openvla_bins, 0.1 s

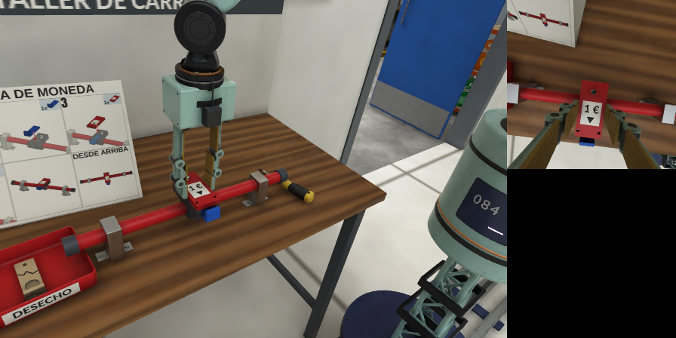R -129 30 780, -12 82 55, 81 -24 53, 55. Base. Camera 1420, 12 -83 -55

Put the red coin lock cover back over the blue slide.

128 128 128 128 128 128 98 128 128 128
